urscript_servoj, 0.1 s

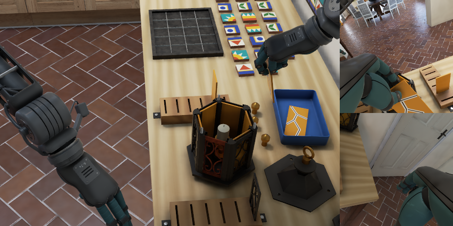R joints -45 15 0 119 13 -35 -4, 265 -260 1005, 1 0 -100, 98 17 1, 96, tips 15 -12 123, 21 106 124, 4 106 125, -13 107 122. L joints 51 63 -94 110 101 -67 -82, 251 239 1096, -23 15 -96, 54 84 0, 0, tips 16 -50 120, 24 -64 125, 6 -64 125, -10 -43 56. Torso joints 701. Base. Camera 733 -499 1752, -55 47 -69, 65 76 0
servoj([-0.7926, 0.2544, -0.0016, 2.0769, 0.2339, -0.6186, -0.0736]) # right
rq_move(0) # right
set_thumb([0.015, -0.012, 0.123]) # right
set_index([0.021, 0.106, 0.124]) # right
set_middle([0.004, 0.106, 0.125]) # right
set_ring([-0.013, 0.107, 0.122]) # right
servoj([0.8869, 1.1006, -1.6328, 1.9139, 1.7671, -1.1646, -1.4235]) # left
rq_move(255) # left
set_thumb([0.016, -0.050, 0.120]) # left
set_index([0.024, -0.064, 0.125]) # left
set_middle([0.006, -0.064, 0.125]) # left
set_ring([-0.010, -0.043, 0.056]) # left
set_torso([0.701])
set_base([0.000, 0.000, 0.0000])

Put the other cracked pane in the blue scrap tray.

servoj([-0.7927, 0.2534, -0.0019, 2.0769, 0.2326, -0.6188, -0.0736]) # right
servoj([0.8497, 1.1651, -1.6112, 1.9000, 1.8238, -1.0898, -1.3892]) # left
set_thumb([0.017, -0.060, 0.115]) # left
set_index([0.023, -0.058, 0.123]) # left
set_middle([0.006, -0.060, 0.124]) # left
